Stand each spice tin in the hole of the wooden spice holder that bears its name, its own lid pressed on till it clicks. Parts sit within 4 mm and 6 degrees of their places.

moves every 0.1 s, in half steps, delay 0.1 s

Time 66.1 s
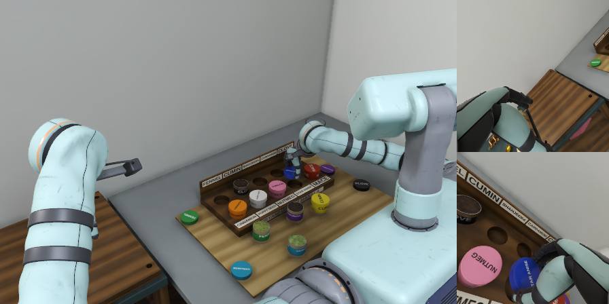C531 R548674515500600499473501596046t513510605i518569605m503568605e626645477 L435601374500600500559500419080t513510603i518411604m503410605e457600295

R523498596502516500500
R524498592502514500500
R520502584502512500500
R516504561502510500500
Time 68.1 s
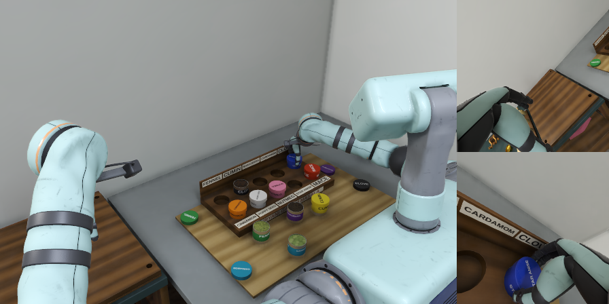C531 R554681542499600502487498599046t512510605i518569605m503568605e619645478 L435601372500600500559500419080t513510603i518411604m503410605e457600295

hold
R502530500
hold
R502530500
R502530500
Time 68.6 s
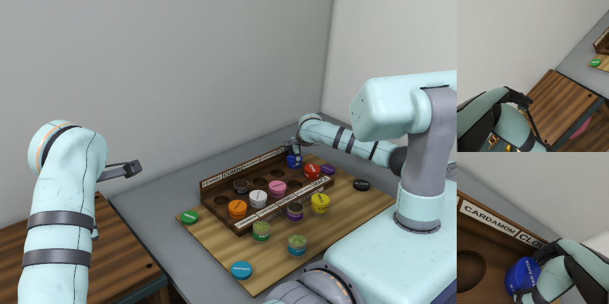C531 R554681542499600502487498599046t512510604i518569605m503568604e619645478 L435601373500600500559500419080t513510603i518411604m503410605e457599295

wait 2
R502512500
R502490500
R502458498498504500500
R503424490500506500500
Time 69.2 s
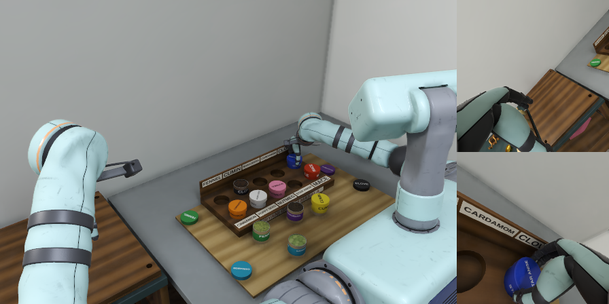C531 R554681542500600501487499599046t512510605i518569605m503568605e620644478 L435601373500600500559500419080t513510603i518411604m503410605e457600295

R499426460500506500500
R495452427500506500500
R492476411500506500500e514502497
R490494409e510506497
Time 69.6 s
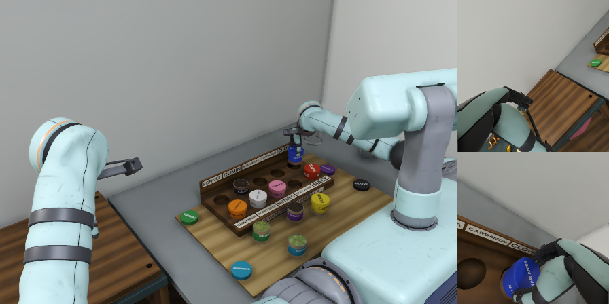C531 R553668534500600501492499600046t513510605i518569605m503568605e621641479 L435601373500600500559500419080t513510603i518411604m503410605e457600295

R490512415498504500500
R491524425498506500500
R495528450
R500526474498502500500
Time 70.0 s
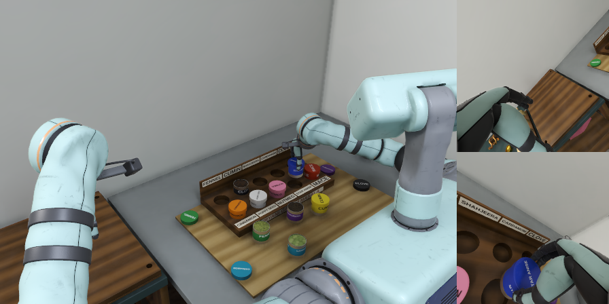C531 R550670516500600501495499600046t513510605i518569605m503568605e624644477 L435601374500600500559500419080t513510603i518411604m503410605e457600295

R501516488
hold
hold
R502498498
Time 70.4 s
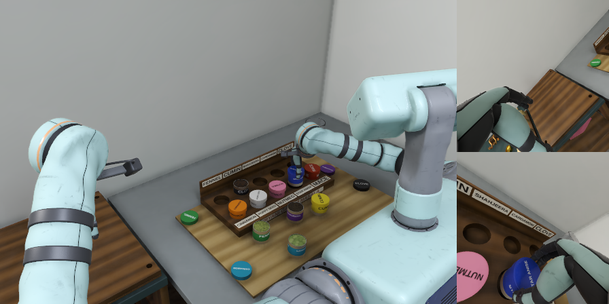C531 R550674512500600500496500600046t513510605i518569605m503568605e624646476 L435601373500600500559500419080t513510603i518411604m503410605e457600295

hold
R502504500
R500510502
R500514502
R502516500
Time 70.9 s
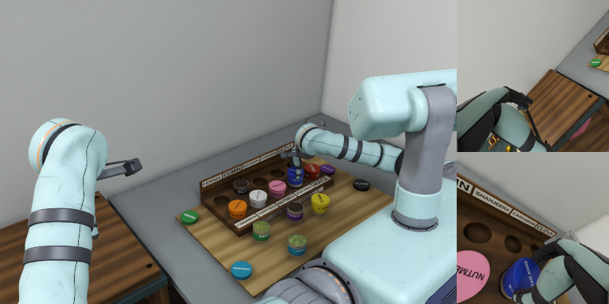C531 R550676513500600500496500600046t513510605i518569605m503568605e624647476 L435601373500600500559500419080t513510603i518411604m503410605e457600295

R502510498
Rt502536490
hold
hold
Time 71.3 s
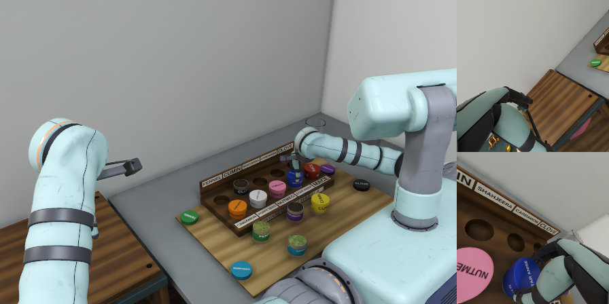C531 R550678513500600500496500600046t513510605i518569605m503568605e624648476 L435601374500600500559500419080t513510603i518411604m503410605e457600295

R502508498
R502516498t502527494i499482497m501491498
R502512500t501510499i500494499m500497499
Rt500499500i500501500m500501500
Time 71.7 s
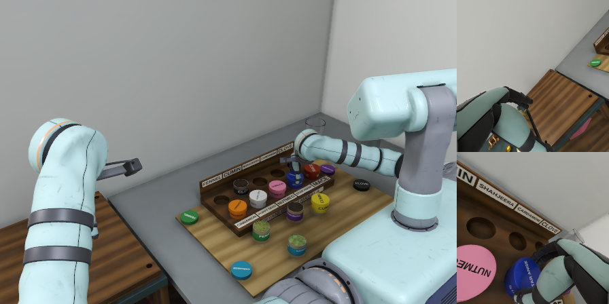C531 R550680512500600500496500600046t512510605i518569605m503568605e624649475 L435601373500600500559500419080t513510603i518411604m503410605e457600295

Rt500499500m500501500
R502498498t500499500i500502500m500502500
R502496498t500499500i500502500m500502500
R504492500t501494500i500505500m500506500
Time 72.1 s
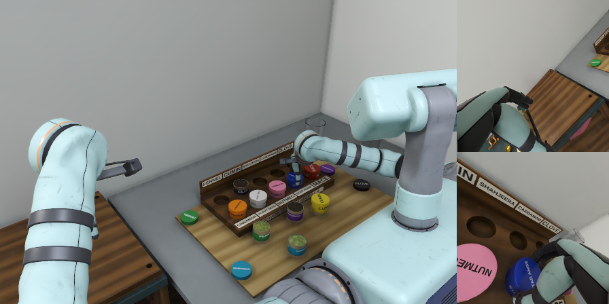C531 R550681512500600500496500600051t512507604i518571605m503570605e624649475 L435601373500600500559500419080t513510603i518411604m503410605e457600295

R512478501500502500500t501492500i500508500m500508500
R526464500t501495500i500505500m500506500
R556460502500502500500i500501500m501502500
R586464504500504500500t500501500
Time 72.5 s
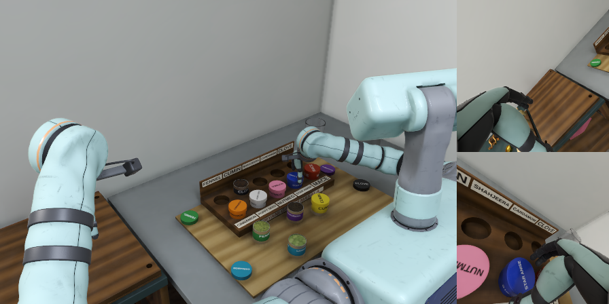C531 R552677513500600500497500600064t512501604i518578605m503577605e626647476 L435601374500600500559500419080t513510603i518411604m503410605e457600295

R604476505500506500500
R610490506
R610498506498504498500
R608502505498506498500
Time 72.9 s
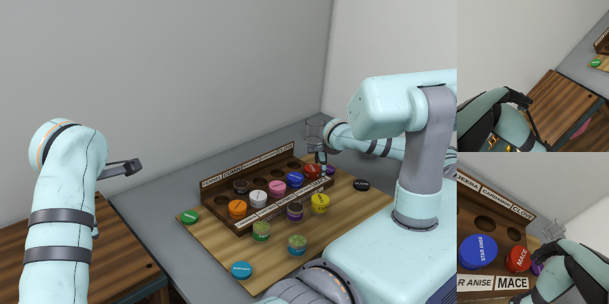C531 R576672514500600500500500600063t513501604i518577605m504577605e651638470 L435601373500600500559500419080t513510603i518411604m503410605e457600295

R606510505500506500500
R604522505500506500500
R592540504
R574554503500504498500
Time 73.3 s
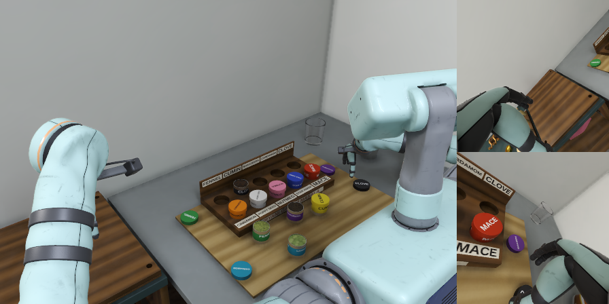C531 R597675515499600500504500600063t513501604i518577605m504577605e665631462 L435601374500600500559500419080t513510603i518411604m503410605e457600295

R548552501e520520473
R522540500
R506522498500502500500
R502506498
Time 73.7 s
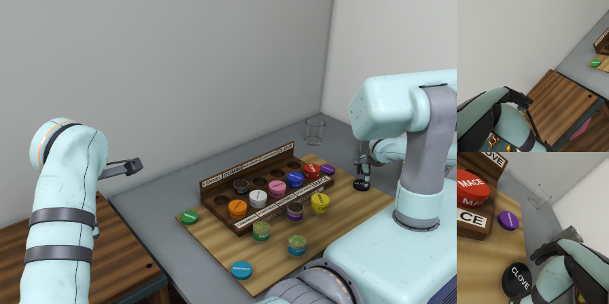C531 R608686516500600500506500600063t513501604i518577605m504577605e671633455 L435601374500600500559500419080t513510603i518411604m503410605e457600295

hold
hold
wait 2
R500498498
R498498498
